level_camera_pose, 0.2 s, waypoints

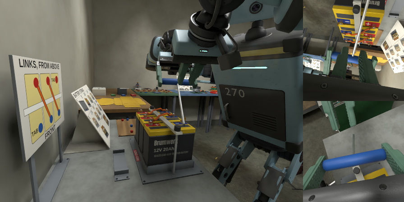R 83 24 445, 5 71 -71, -100 0 -8, 99. L 93 9 380, -4 70 71, -100 1 -7, 20. Base. Camera 352, 1 19 98, 100 -5 0
R521506361505571429400500492099 L523502345496570571400501493020 B500500500

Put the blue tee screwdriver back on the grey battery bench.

R521506361505571429400500492089 L523502345496571570400500493020
